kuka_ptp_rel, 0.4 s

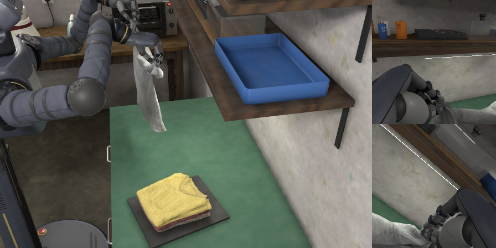R joints 114 38 -79 114 64 -91 73, 538 -107 1295, 31 0 -95, 95 1 31, 0, tips 15 37 125, 21 49 125, 7 49 126, -13 47 122, -28 49 109. L joints 52 56 -3 116 85 -78 50, 502 244 1319, 22 -71 -67, -95 0 -31, 0, tips 15 -41 124, 23 -51 126, 2 -46 125, -13 -47 122, -28 -48 109. Torso joints 748. Base. Camera 387 -1309 1856, 17 81 -56, 98 -22 -2

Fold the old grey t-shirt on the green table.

R: PTP_REL {A1 -0.11, A2 0.19, A3 0.00, A4 0.19, A5 -0.06, A6 0.04, A7 0.02}
L: PTP_REL {A1 0.56, A2 -0.07, A3 -0.30, A4 -0.17, A5 -0.01, A6 -0.21, A7 0.13}
